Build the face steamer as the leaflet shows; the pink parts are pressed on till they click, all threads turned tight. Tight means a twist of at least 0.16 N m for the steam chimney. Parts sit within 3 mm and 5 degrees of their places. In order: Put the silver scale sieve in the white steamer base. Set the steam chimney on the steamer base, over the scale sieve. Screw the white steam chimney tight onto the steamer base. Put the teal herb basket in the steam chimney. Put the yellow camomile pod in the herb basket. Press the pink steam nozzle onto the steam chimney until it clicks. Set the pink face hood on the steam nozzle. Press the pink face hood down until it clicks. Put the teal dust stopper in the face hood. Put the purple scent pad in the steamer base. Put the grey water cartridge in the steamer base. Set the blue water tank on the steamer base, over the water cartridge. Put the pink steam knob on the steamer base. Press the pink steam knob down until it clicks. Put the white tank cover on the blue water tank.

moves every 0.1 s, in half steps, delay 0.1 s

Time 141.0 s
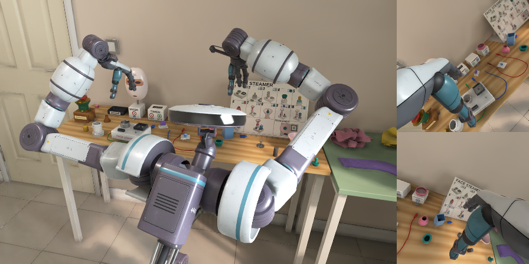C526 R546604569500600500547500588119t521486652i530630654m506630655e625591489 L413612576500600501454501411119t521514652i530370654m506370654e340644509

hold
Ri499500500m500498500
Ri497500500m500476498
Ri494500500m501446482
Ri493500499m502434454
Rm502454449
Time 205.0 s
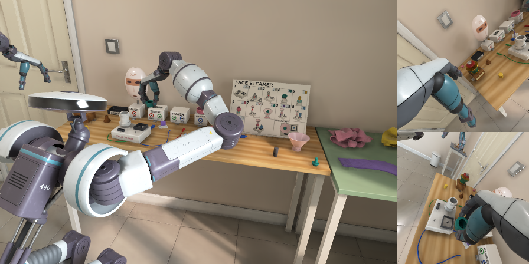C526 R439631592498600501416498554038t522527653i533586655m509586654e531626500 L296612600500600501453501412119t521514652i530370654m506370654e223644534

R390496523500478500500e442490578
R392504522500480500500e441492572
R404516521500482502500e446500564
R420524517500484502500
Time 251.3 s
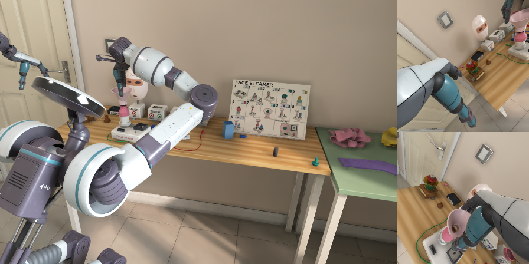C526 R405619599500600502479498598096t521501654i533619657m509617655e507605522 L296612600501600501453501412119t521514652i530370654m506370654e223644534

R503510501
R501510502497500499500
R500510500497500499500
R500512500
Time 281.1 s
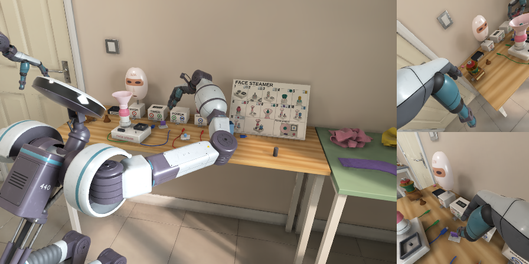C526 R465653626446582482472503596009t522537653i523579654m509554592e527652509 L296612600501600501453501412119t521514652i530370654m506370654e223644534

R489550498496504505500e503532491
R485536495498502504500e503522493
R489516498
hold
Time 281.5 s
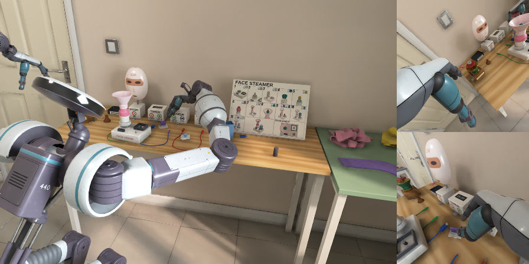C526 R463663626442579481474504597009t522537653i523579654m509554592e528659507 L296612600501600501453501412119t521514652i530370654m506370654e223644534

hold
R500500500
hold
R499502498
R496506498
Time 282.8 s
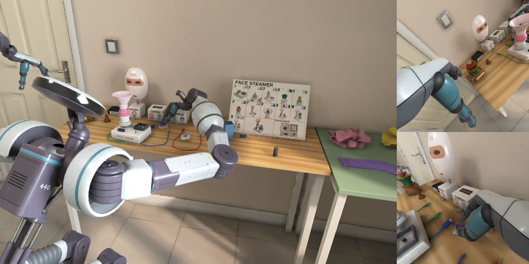C526 R456672624441579482474503596009t522537653i523579654m509554592e528665505 L296612600501600501453501412119t521514652i530370654m506370654e223644533

R493510497
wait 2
R500500500t500501500
Rt500505500i501497500
hold
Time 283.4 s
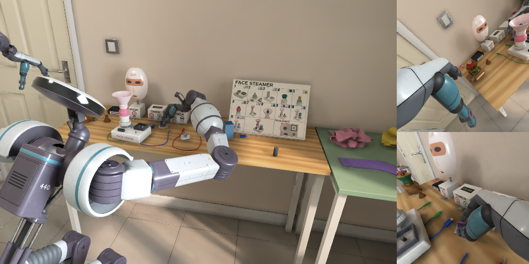C526 R455674623441579482474503596008t522538653i523579654m509554592e528666505 L296612600501600501453501412119t521514652i530370654m506370654e223644533

Ri500497500
Rt500504500i500497500
Ri500497500
Rt499504500i500497500
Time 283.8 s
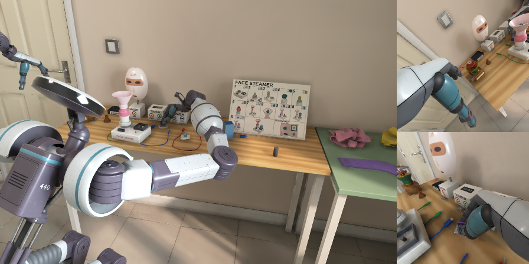C526 R455674623441579482474503596001t522543653i524575655m509554592e528666505 L296612600501600501453501412119t521514652i530370654m506370654e223644533

Rt499504500i500497500
Rt500504500i501497500
Rt500504500i500496500
Rt501500500i500501500
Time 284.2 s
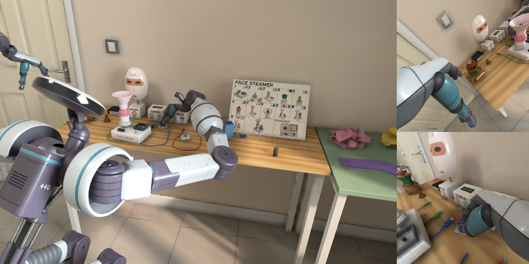C526 R455674623441579482474503596000t521547653i524572655m509554592e528666505 L296612600501600501453501412119t521514652i530370654m506370654e223644533

Rt500504499i500497499m500500499
Rt501508497i501493497m500499496
Rt501510497i502490497
R500498500m500500496
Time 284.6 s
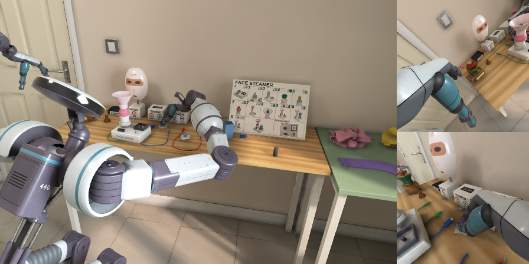C526 R455674623441579482474503596000t521549653i524571654m509554590e528666505 L296612600501600501453501412119t521514652i530370654m506370654e223644533

R500488500m500500496
R499472498m500500496e502480503
R495456496500504500500m500500496e506470498
R491446489500510500500
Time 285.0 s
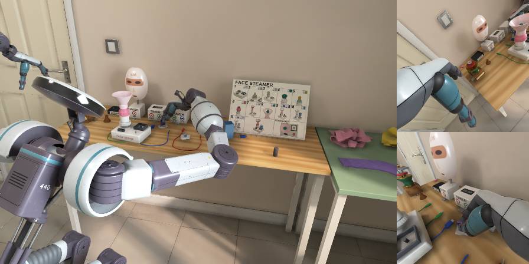C526 R455671623441579482474503596000t521549653i525570655m509554585e528664505 L296612600500600501453501412119t521514652i530370654m506370654e223644534

R481440479500514500500m500500496
R473438463500518500500
R461438444500522500500
R452442426500528500500m500501498e533456448
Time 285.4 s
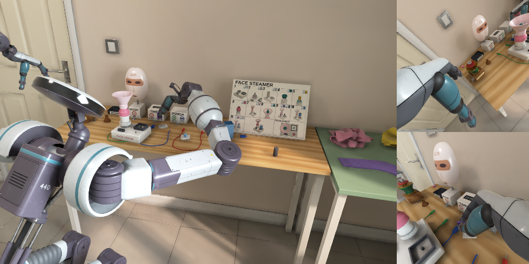C526 R450659618440579488484503599000t521549653i525570655m509554581e531658502 L296613600501600501453501412119t521514652i530370654m506370654e223644533

R446448414500532500500e534452439
R441456407500532500500e531454441
R436466406500534500500e523458451
R431476409500534500500e514458467
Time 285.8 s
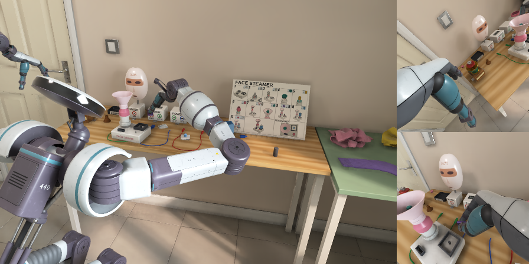C526 R439648601439579502506502600000t521549653i525570655m509555579e538649491 L296612600501600501453501412119t521514652i530370654m506370654e223644533

R426482420500532500500e503460491
R422492432498530501500e493462514
R418502448498528501500
R418510463498524501500
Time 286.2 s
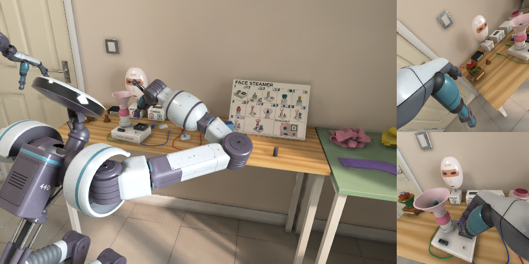C526 R424645586441579517529502596000t521549653i525570655m509555579e539641487 L296612600501600501453501412119t521514652i530370654m506370654e223644534

R422520479498522501500
R427528491500520500500
R441536501499516498500e462486566
R457542504499512498500
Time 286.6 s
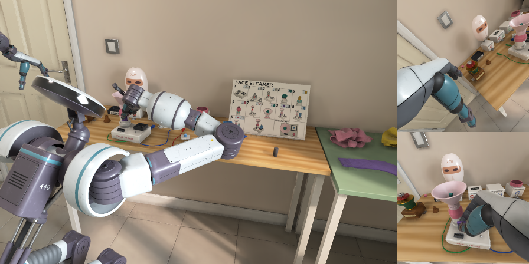C526 R409650583444579526543502590000t521549653i525570655m509555579e533637500 L296612600500600501453501412119t521514652i530370654m506370654e223644534

R479538504500508500500
R493532500
R500520500498502501500
hold
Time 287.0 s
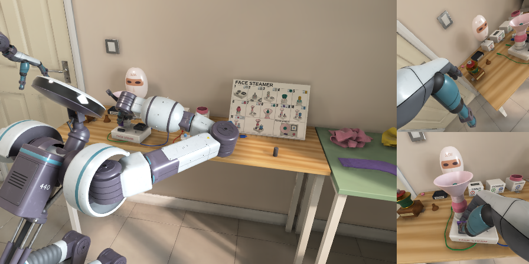C526 R405657583445579528548502588000t521549653i525570655m509555579e528638507 L296612600500600501453501412119t521514652i530370654m506370654e223644534

hold
hold
hold
R502502499
R499506498
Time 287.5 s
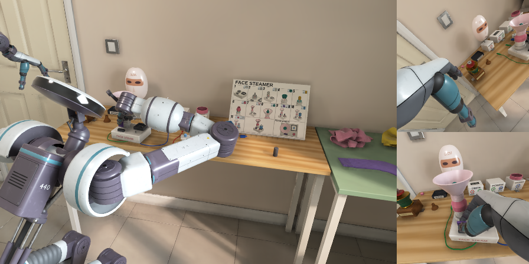C526 R405657583445579528548503588000t521549653i525570655m509555579e528639507 L296612600501600501453501412119t521514652i530370654m506370654e223644533

R499508498
R499510498502500499500
R501510497
R500512500t502509497m500501499
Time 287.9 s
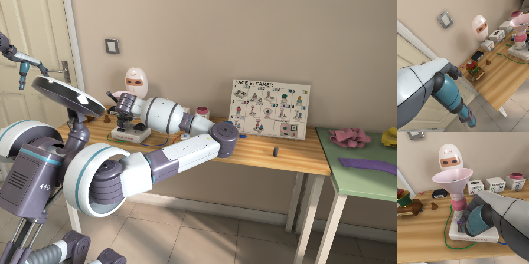C526 R405658583445579528548503588000t521549653i525570655m509555579e528640507 L296612600501600501453501412119t521514652i530370654m506370654e223644534

R500512500
R500512500
R500510500
R500510500
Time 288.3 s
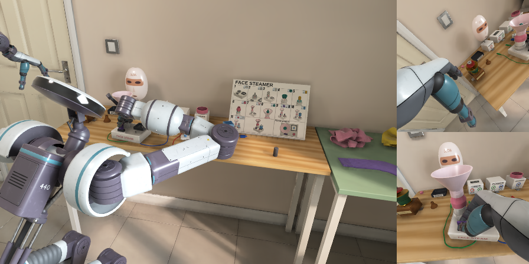C526 R405661583445579528548502588000t521549653i525570655m509556578e529642507 L296612600501600501453501412119t521514652i530370654m506370654e223644534

R500510500e503502498
R500510500e502502499
R500508500e502500499
hold
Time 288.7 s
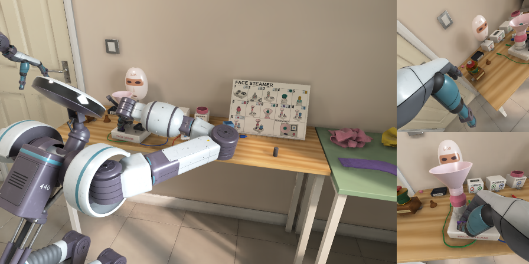C526 R405663583445579528548502588000t522549653i525570655m509556578e529642507 L296612600501600501453501412119t521514652i530370654m506370654e223644534

hold
hold
Rt501504499i500495499
Rt501500500i500499500
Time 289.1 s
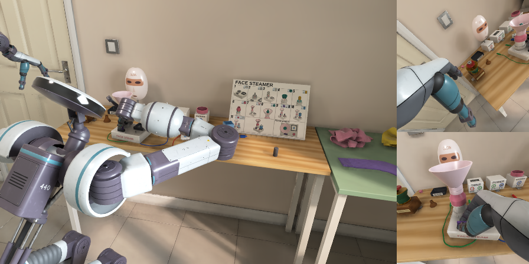C526 R405664583445579528548502588000t522549653i525570655m509556578e529642507 L296612600501600501453501412119t521514652i530370654m506370654e223644534

Rt500499500i500501500
hold
Rt500499500i500501500
Ri500501500
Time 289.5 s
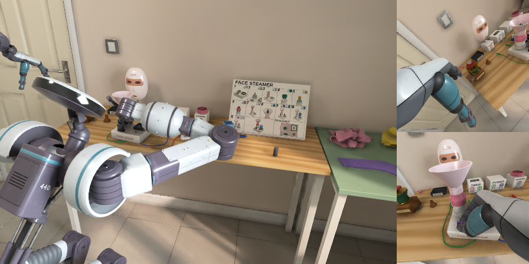C526 R405664583445579528548502588000t521548653i525572655m509556578e529642507 L296612600501600501453501412119t521514652i530370654m506370654e223644534

Rt500495500i499505500m500500501
Rt500490500i499509500m500500502
Rt500487500i498511500m500498509
R502498499t500487500i498511500m500499506
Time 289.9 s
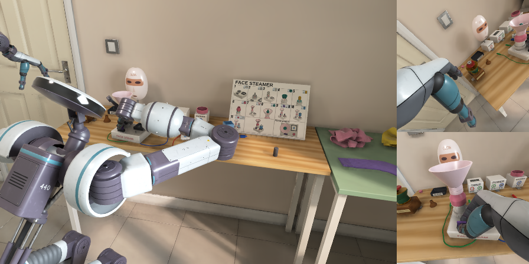C526 R405664583445579528548502588001t521545653i524575655m509556579e529642507 L296612600501600501453501412119t521514652i530370654m506370654e223644534

R508488495i499506500m500497507
R518476491m500498505
R533462485
R547454481499498498500m500500503
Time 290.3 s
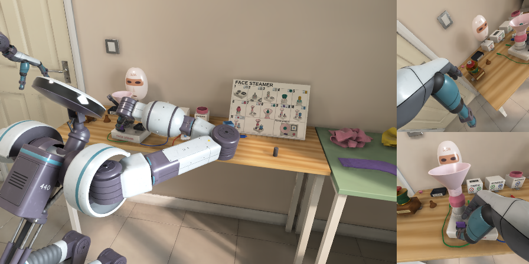C526 R406661582445579528548502588019t521530653i523586655m509552588e530641505 L296612600501600501453501412119t521514652i530370654m506370654e223644534

R568454477m500501502e539476422
R586460475498498497500e548480402
R601466472498498497500m499501501e550492386
R608474475498498497500m499501501e544506385
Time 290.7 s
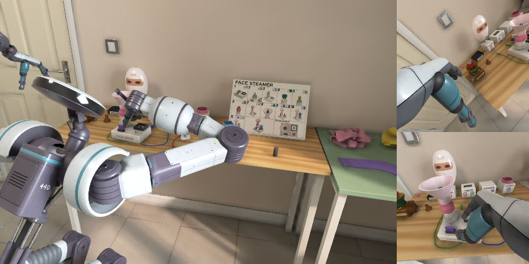C526 R419652578446580528547501588020t521530653i523587655m509553591e537637491 L296612600501600501453501412119t521514652i530370654m506370654e223644533

R612480477498496497500m500501501e539512381
R612486477498496497500m500501501e532512381
R613486479499498496500e526508383
R613486479499498496500
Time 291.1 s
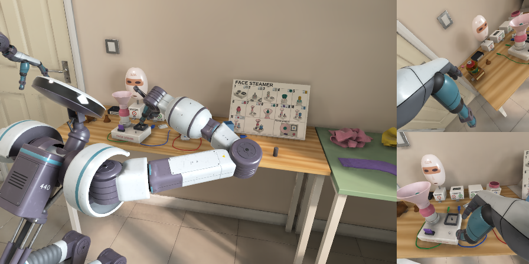C526 R442648572448581525545502589020t521530653i523587655m509554592e546639467 L296613600501600501453501412119t521514652i530370654m506370654e223644533

R611488480498496494500
R614488480
R612490481498498497500e502504412
R613490479497498495500
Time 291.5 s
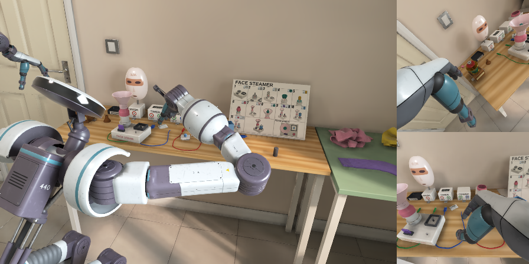C526 R465646568450583524544501590020t521530653i523587655m508554593e548641446 L296612600501600501453501412119t521514652i530370654m506370654e223644533

R611488480498496494500
R612490481498496494500
R613492483
R615492482498498494500e494500451
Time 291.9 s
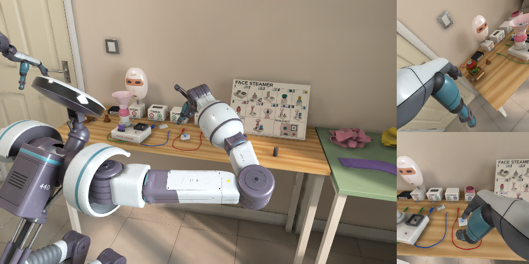C526 R488644564452585521541500591020t521530653i523587655m508554593e548642431 L296612600501600501453501412119t521514652i530370654m506370654e223644533

R614490480498498494500e494498458
R612490481498496494500e495498463
R613494483498496494500
R615494482
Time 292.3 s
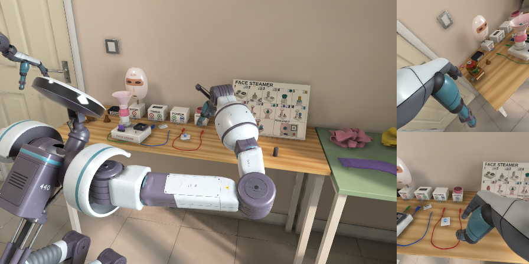C526 R511642560454587519539500592020t521530653i523587655m508554593e547643422 L296612600501600501453501412119t521514652i530370654m506370654e223644534

R613496483498498494500
R613496483498498494500
R613498483498496494500
R612498481e500496500
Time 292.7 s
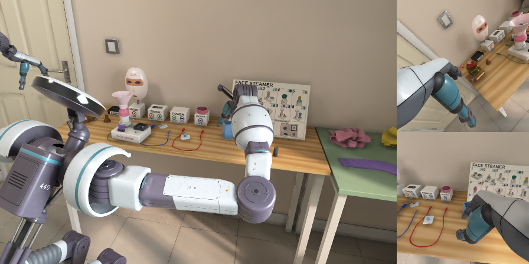C526 R534641556457589518537500593020t521530653i523587655m508554593e546643419 L296612600501600501453501412119t521514652i530370654m506370654e223644533

R613502483498498494500e502492506
R613502483498498494500
R613506483498498494500
R612508484498498494500
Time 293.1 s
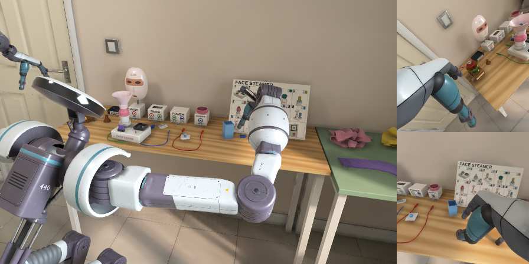C526 R554641553459590516535499593020t521530653i523587655m508554593e547643420 L296612600501600501453501412119t521514652i530370654m506370654e223644534

R612514484498498494500
R612518484498498494500
R610528485499498496500e505498533
R607536487499498496500e505498537
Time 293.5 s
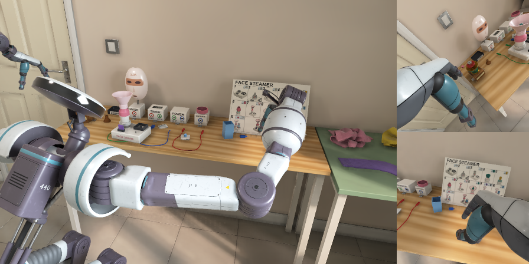C526 R580644549462591514533499594020t521530653i523587655m508554593e547644425 L296612600501600501453501412119t521514652i530370654m506370654e223644534

R594544491499498496500e503502534
R578552494498498494500e504504531
R553556497
R529556500
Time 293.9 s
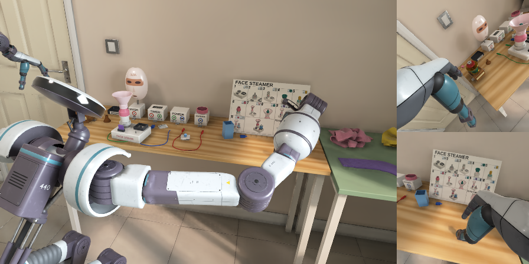C526 R600652547463592513531499595020t521530653i523587655m508554593e548644432 L296612600500600501453501412119t521514652i530370654m506370654e223644534

R509548503
R498536504499500498500
R495520503
hold
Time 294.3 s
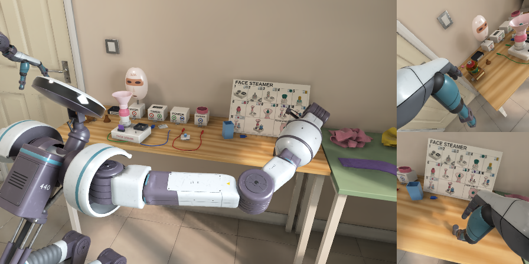C526 R603662547464593513531499595020t521530653i523587655m508554593e548647432 L296612600501600501453501412119t521514652i530370654m506370654e223644534

hold
R498500501
hold
R498504501
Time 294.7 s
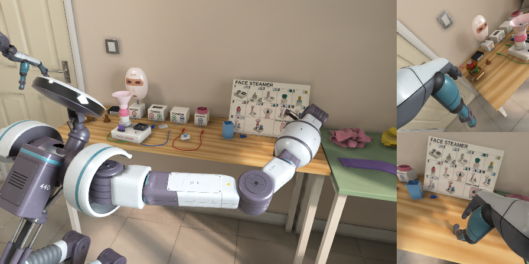C526 R603663547465593512531499595020t521530653i523587655m508554593e548647432 L296612600501600501453501412119t521514652i530370654m506370654e223644534

R497508499
R494516502502500499500
R491524504
R487532506
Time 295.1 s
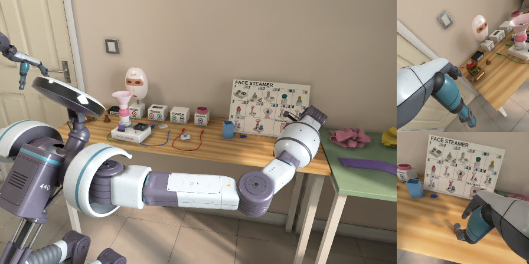C526 R602665547465593513531498595020t521530653i523587655m508554593e548648431 L296612600501600501453501412119t521514652i530370654m506370654e223644534

R487536506
R489530505
R492522503
R496512501
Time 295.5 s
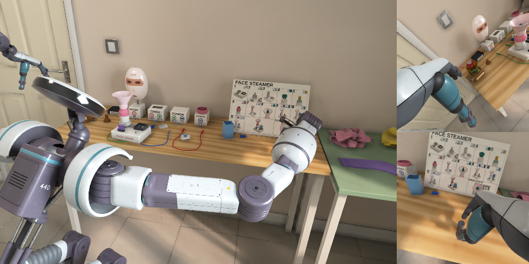C526 R600672548465593513531498595020t521530653i523587655m508554593e548650428 L296612600501600501453501412119t521514652i530370654m506370654e223644534

hold
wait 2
Rt500503500i500496500
Rt500505500i500495500
Ri500494500
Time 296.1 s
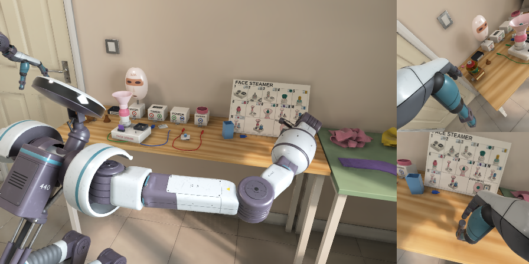C526 R599673548465593513531498595019t521530653i523586655m508554593e548650427 L296612600501600501453501412119t521514652i530370654m506370654e223644534

Rt500504500i501494500
Rt500504500i501494500
Ri501494500
Rt500504500i500494500
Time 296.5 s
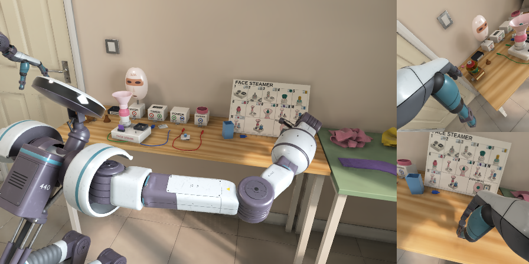C526 R599673548465593513531498595010t521536653i524578655m508554593e548650428 L296612600501600501453501412119t521514652i530370654m506370654e223644534

Rt500501500i500498500
Rt501505499i501495498m500500498
Rt501509498i502492497m500499496
R500494500t501510497i502490497
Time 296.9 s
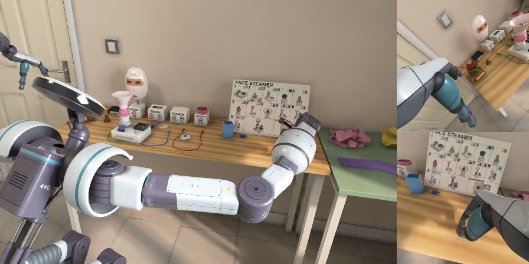C526 R599673548465593513531498595008t521537653i524576655m508554592e548650428 L296612600501600501453501412119t521514652i530370654m506370654e223644534

R498480501500498500500t501511497i501490497m500500496
R492462503500496500500m500500496
R480450506500494500500m500500496
R460444512500492500500m500500496e501480504
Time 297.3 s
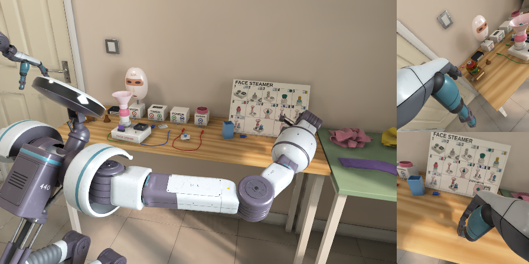C526 R599669549465593513530498595006t521538653i524575655m508554587e548650429 L296612600500600501453501412119t521514652i530370654m506370654e223644534

R437444517500490500500
R419446522500486500500m500500496
R404454525500484500500
R394460529498484501500m500501497
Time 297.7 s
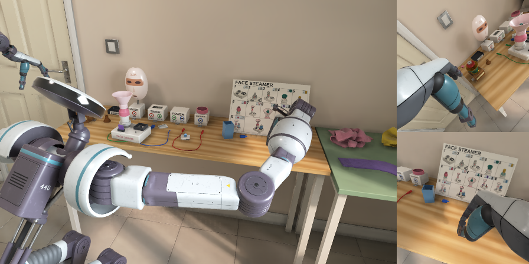C526 R587658552464593511523498597006t521538653i524575655m509554583e548647429 L296612600501600501453501412119t521514652i530370654m506370654e223644534

R391466531498482501500
R389470532500482500500e500492512
R389474532501480502500m500501499e501490516
R388474530501480502500
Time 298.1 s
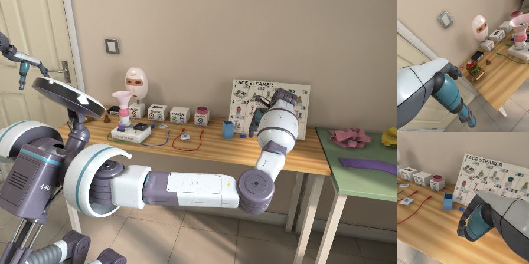C526 R566651558464593506512499599006t521538653i524575655m509555580e548646431 L296612600500600501453501412119t521514652i530370654m506370654e223644534

R388480533499480503500
R388482533499480503500
R388482533499478503500e501496538
R389482532500478500500e500492540
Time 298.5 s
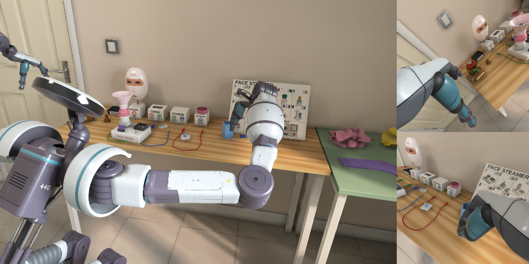C526 R543646564463593501498499600007t521538653i524575655m509556579e548645437 L296612600500600501453501412119t521514652i530370654m506370654e223644534

R387482531500478500500e499494546
R387488531498478501500e498498552
R388488533499478503500e497496557
R388488533499480503500e496498563
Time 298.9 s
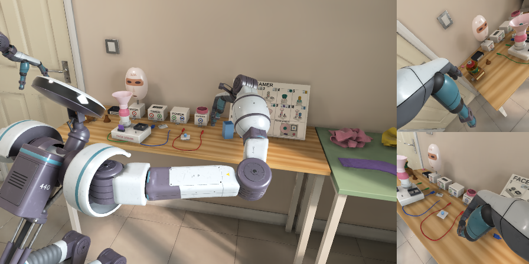C526 R520643570464593495482499598007t521538653i524575655m509556579e548644447 L296612600500600501453501412119t521514652i530370654m506370654e223644534

R386488534501480502500e493496567
R385490532500478500500e490492569
R387492531500478500500
R387492531501480502500
